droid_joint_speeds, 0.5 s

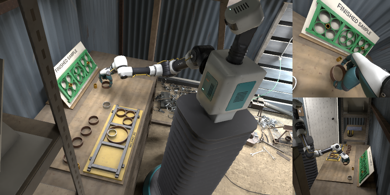R joints 3 45 97 16 -75 53, 443 -537 94, 1 -2 -100, 69 -72 2, 36, tips 15 11 125, 15 80 125, 6 44 64, -10 41 57, -21 41 52. Torso joints 442. Base. Camera 606 568 959, -29 -69 -66, -94 32 9

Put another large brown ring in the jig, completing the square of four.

[-0.16, -0.21, 0.47, 0.06, 0.00, -0.50, 0.78, 0.000, 0.000, 0.000, 0.000, 0.000, 0.000, 0.000, -0.001, -0.002, 0.001, 0.003, -0.001, 0.000, 0.000, 0.000, 0.000, 0.000, 0.000, 0.000]
